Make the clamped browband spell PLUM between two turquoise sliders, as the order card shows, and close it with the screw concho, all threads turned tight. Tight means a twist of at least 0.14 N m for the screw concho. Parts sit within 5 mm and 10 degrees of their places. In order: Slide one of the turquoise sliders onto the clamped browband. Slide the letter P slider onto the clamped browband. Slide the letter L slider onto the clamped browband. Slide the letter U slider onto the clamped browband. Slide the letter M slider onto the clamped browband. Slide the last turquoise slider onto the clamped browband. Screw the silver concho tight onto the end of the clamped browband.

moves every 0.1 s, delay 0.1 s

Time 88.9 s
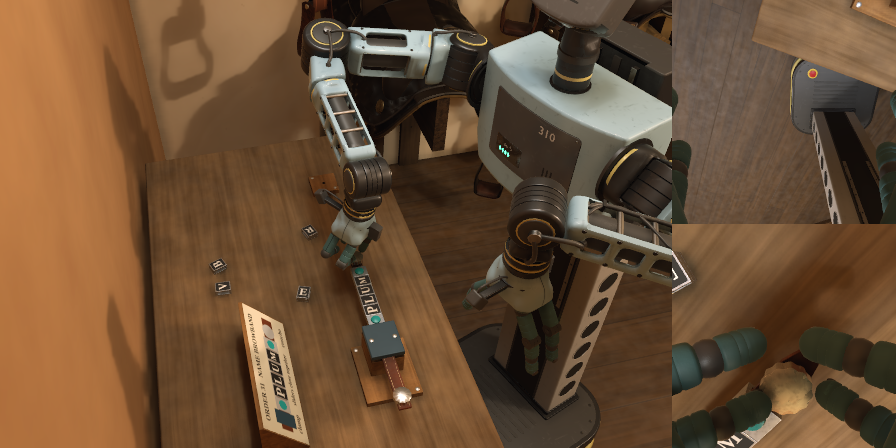C544 R503756489485598513563500578014t519485609i519515609m481527617r481486607e493682553 L561705406500600500445500583112t519566631i519434631m481434631r481566631e635665393

R512502507501573500500m500489493r500498503e500502496
R512502505501573500500m500493495e500502499
R513502502501573500500m500494496r500499504e500505503
R512502500501573499500r500499504
R512502497501573499500m500496497
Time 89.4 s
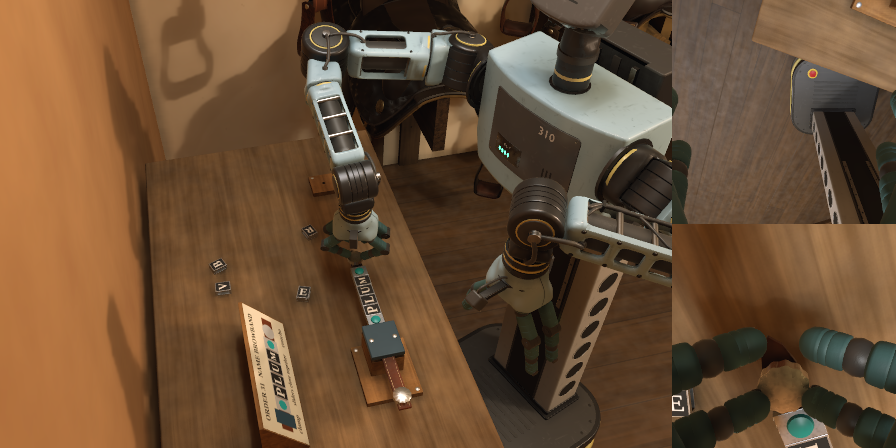C544 R508756490503598519598500481014t519485609i519515609m481517610r481485608e492683553 L561705406500600500445500583112t519566631i519434631m481434631r481566631e635665393

R511502495501573498500
R509502495501560498500m500496497r500500504
R506503498500537498500
R505503500500517499500m500496497r500500504
Rm500495497
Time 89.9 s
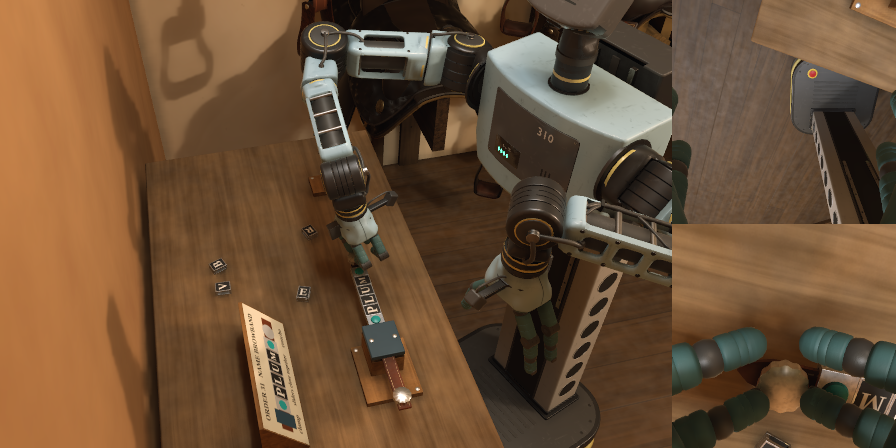C544 R511756488518598508542500409014t519485609i519515609m481517609r481485608e492685558 L560705406500600500445500583112t519566631i519434631m481434631r481566631e635666393

hold
Rr500500504
Rt500494500i500506500m500502498r500493504
R503502501500498499500m500505500r500492504
R502501501m500507501r500491504
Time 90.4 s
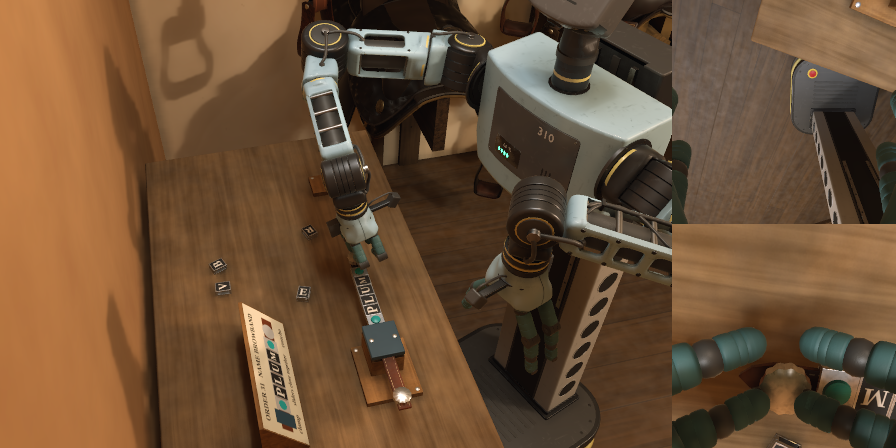C544 R512756488518598508539500408019t519482609i519517609m481514607r481484609e492685558 L561705406500600500445500583112t519566631i519434631m481434631r481566631e634666393

R501500501500497499500m500505502r500491504
R500498502500494499500r500497500
R499496505500475500500r500501498
R497496508500454500500m500501501r500503497
R494497508500439500500e500494487
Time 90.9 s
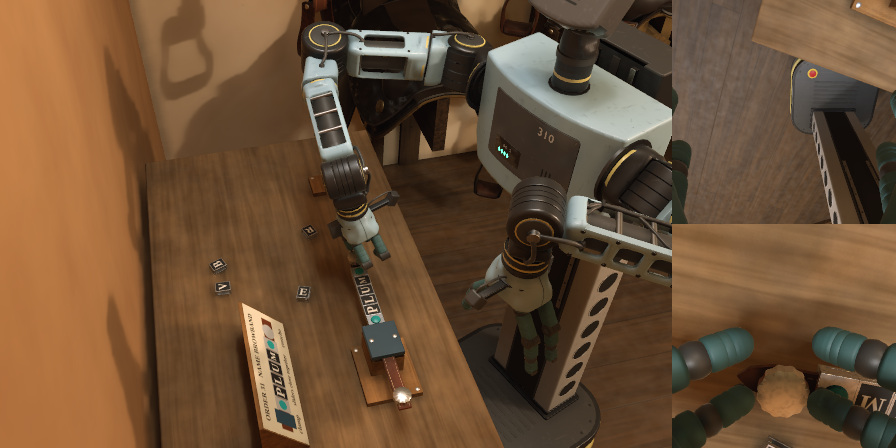C544 R512755489517598511555500417026t519479609i519521609m481520609r481477611e492685556 L561705406500600500445500583112t519566631i519434631m481434631r481566631e635666393

R491499507500433500500
R490499505500431500500
R489499504500430500500
R489499502500430501500
R490500500500431501500
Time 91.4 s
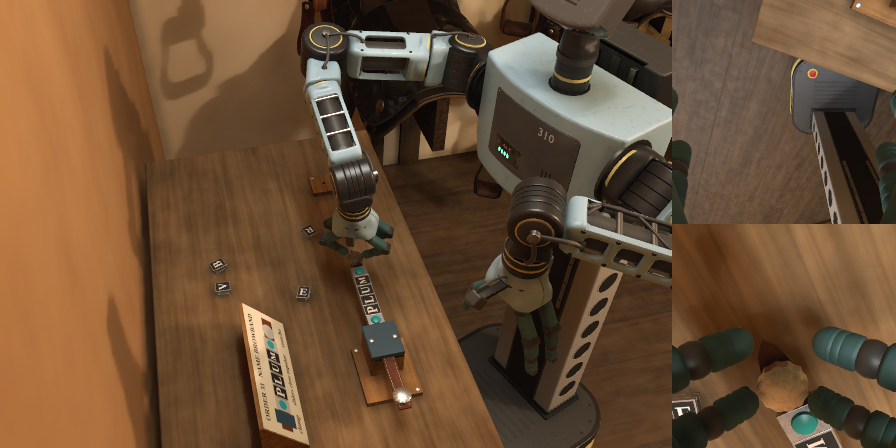C544 R507755491501598520600499501026t519479609i519521609m481521609r481479609e492683553 L561705406500600500445500583112t519566631i519434631m481434631r481566631e634666393

R490500497500431501500e500495500
R491500495500431501500e501493500
R493499493500431500500
R495500492500430500500
R496499490500430500500
